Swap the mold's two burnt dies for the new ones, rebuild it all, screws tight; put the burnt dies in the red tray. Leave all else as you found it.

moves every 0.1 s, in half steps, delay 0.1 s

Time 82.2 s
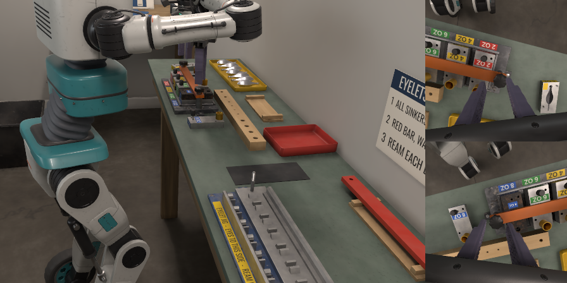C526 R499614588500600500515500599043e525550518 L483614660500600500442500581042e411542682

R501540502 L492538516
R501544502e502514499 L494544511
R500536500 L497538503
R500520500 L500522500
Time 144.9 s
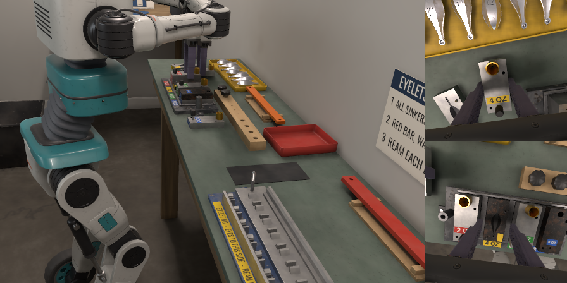C526 R488624633500600500523500403057e508560561 L499639686500600499523499403050e426556678

L500510500
L500504500
hold
hold
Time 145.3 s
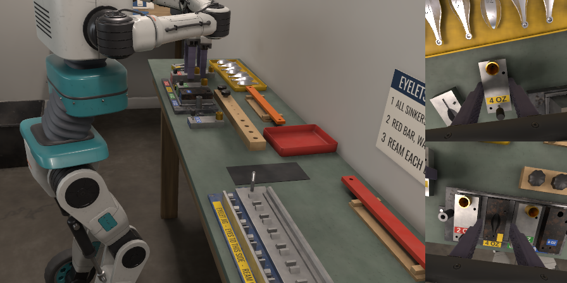C526 R488624633500600500523500403057e508560561 L499640686500600499523499403050e426557678

hold
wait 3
R500524500
R500548500
R500550500
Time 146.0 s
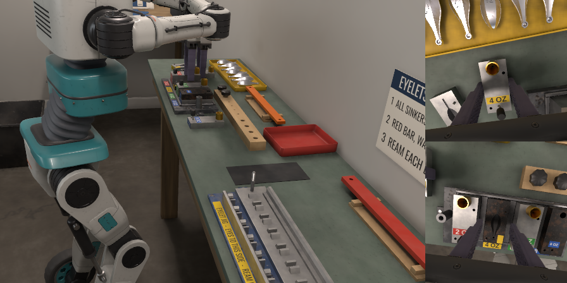C526 R488628633500600500523500403057e508561561 L499640686500600499523499403050e426557678

R500538500
R500520500
hold
hold
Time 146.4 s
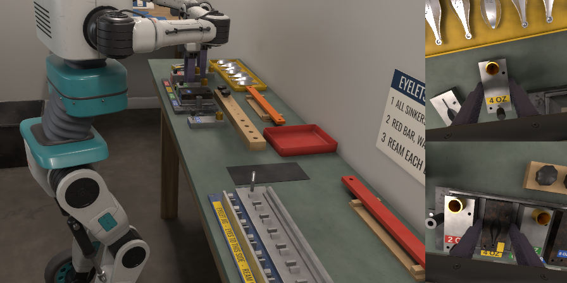C526 R488635633500600500523500403057e508565561 L499640686500600499523500403050e426557678

L500498500500500500500
hold
R500500500
hold
R500500500500498500460 L500500500500500500510
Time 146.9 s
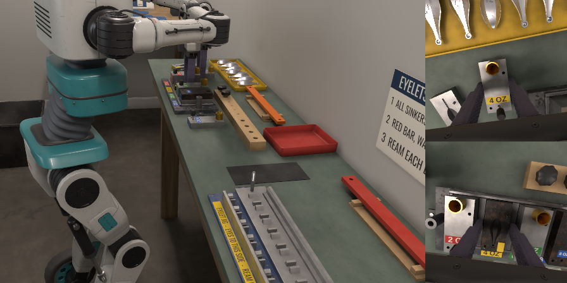C526 R488634633500600500523500403057e508565561 L499640686500600499523500403050e426557678

R500500500500498500460 L500500500500500500507
R500500500500500500460
hold
R500500500500500500460
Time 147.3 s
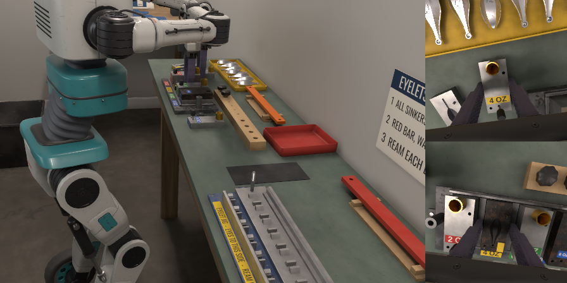C526 R488634633500600500524500403051e508565561 L499640686500600499523500403056e426557678

R500500500500500500490
R500498500500500500490 L500498500
R500472500500500500490 L500478500
R500438500 L500452500
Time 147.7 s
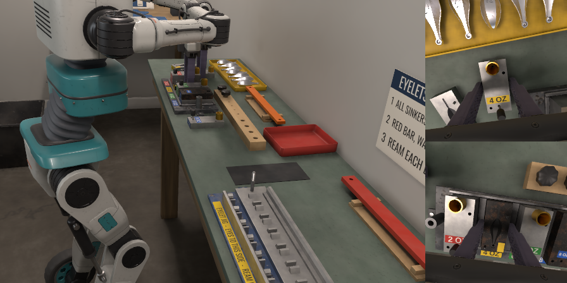C526 R488634633500600500524500403050e508565561 L499640686500600499523500403057e426557678

R500420500 L500436500
R501422497 L498432501
R516440480500506500500 L490446513500496500500
R535462455500514500500 L475466528500490500500
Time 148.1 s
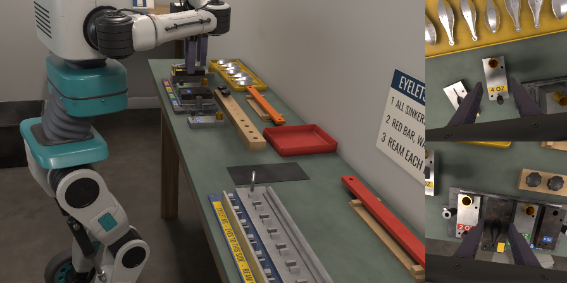C526 R489618633500600500523500403050e508557561 L498626687500600500523500403057e425551678

R558480426500530500500 L458482546500482500500
R576490401498548501500 L447492561500474500500
R584496389498554501500 L441504566500470500500
R586498388498550501500 L442516563500472500500
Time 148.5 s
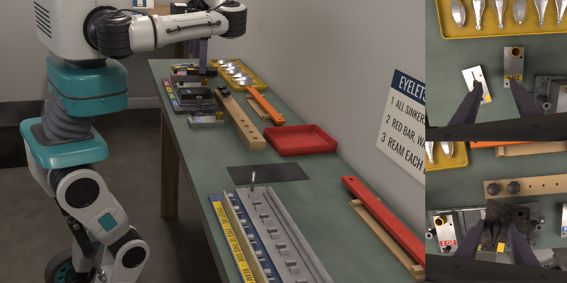C526 R503614615500600501496501400050e518555545 L489622698500600499539499408057e416549682

R586500388498548501500 L458528546501482502500
R586500388498550501500 L478536524
R586500388498550501500 L491524510
R586498388498548501500 L497508503500500500500
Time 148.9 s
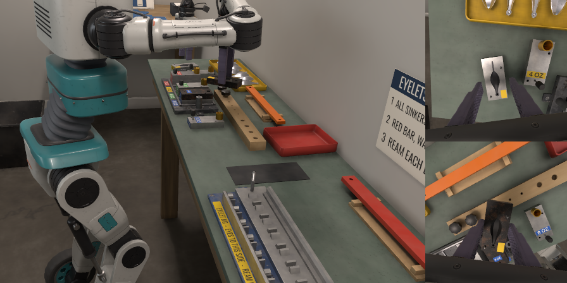C526 R522614590500600500458500409050e526556518 L481629706500600500548500413057e410552685

R586498388500548500500
R585498391499548498500
R585498391497548499500
R585500391498550501500
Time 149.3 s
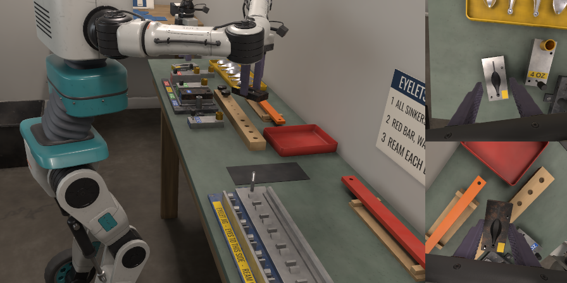C526 R541614565500600500428500431050e525558495 L481629707500600499549500413057e409552685

R583504392500558500500e478502431
R579508398499564498500e480500446
R564524415499546498500e483506459
R551542435499518498500e489514474
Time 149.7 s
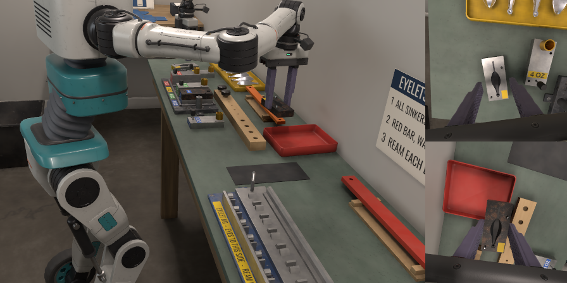C526 R559616542500600500405500468050e520559480 L481629706500600499549500413057e409552685

R532554458e493516483
R517558478e496516491
R506538493e499510498
R502514499
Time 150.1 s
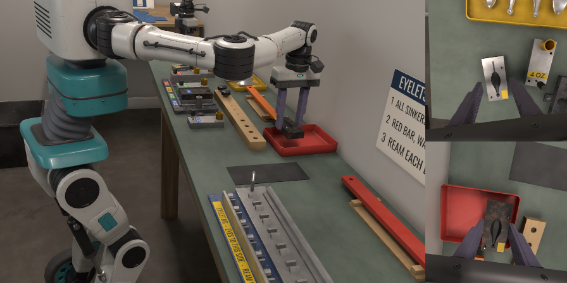C526 R565628533500600500404500472050e518562475 L481629707500600500549500413057e409552685

R500498500500500500500
hold
hold
hold
R499498503
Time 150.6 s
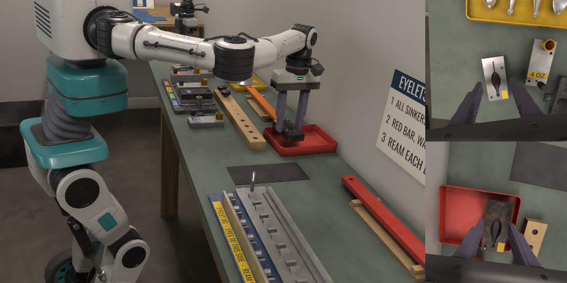C526 R565629533500600500404500472050e518563475 L481629707500600500549500413057e409552685

L500502500
hold
hold
hold
R500512500 L500520500
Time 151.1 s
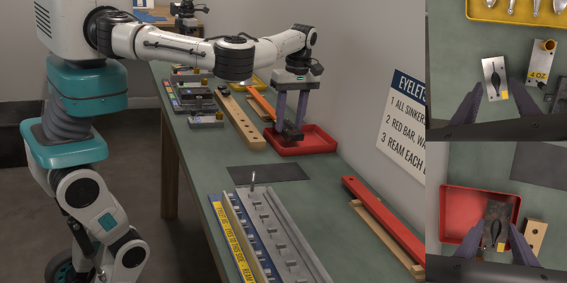C526 R565629534500600500404500472050e518563475 L481629707500600500549500413057e410552685

R500526500 L503540501
R501534502 L501544502
R501532502 L500534500
R498524501 L500518500
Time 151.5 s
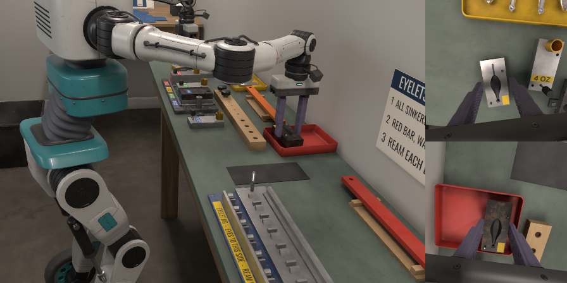C526 R566634534500600500404500472050e518564475 L481636707500600499548500413057e411555685

R498514501 L500506500
R500506500
hold
hold
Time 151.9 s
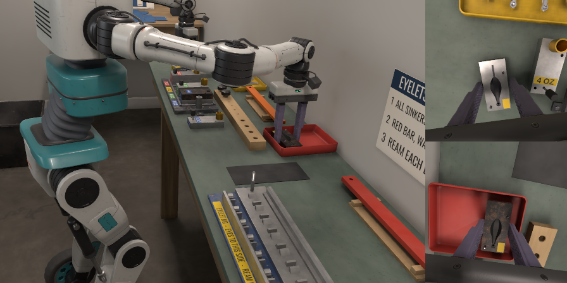C526 R565637534500600500404500472050e518566475 L481638707500600500548500413057e411556685

R500502500500500500510 L500500500500500500460
R499502498500500500507 L500500500500500500460
L500500500500500500460
hold
L500498500500500500490
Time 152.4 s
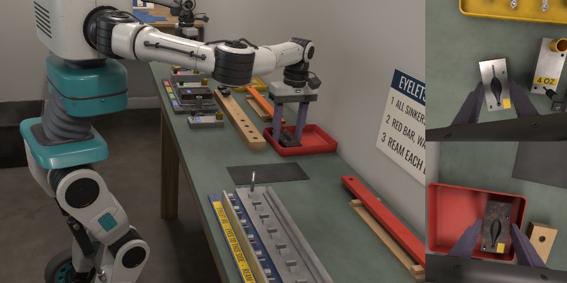C526 R565638534500600500404500472060e518566475 L481639707500600500548500413050e411557685

L500498500500500500490
R500494500 L500494500500500500490
R499466503 L500472500e499480498
R496436506 L500446500
